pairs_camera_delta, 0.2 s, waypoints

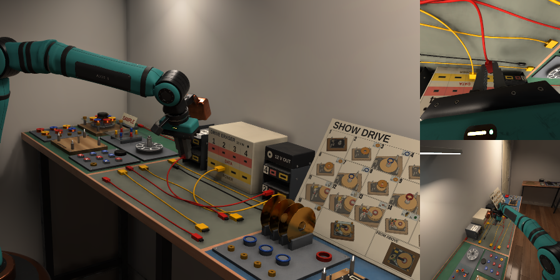R -76 41 1611, 14 83 54, -87 -16 47, 13. Camera 576, 3 -96 -27

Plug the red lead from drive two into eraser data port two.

position x=+82 y=-7 z=+15 rotation rx=-0.9 ry=+21.4 rz=+5.9 grip=-13
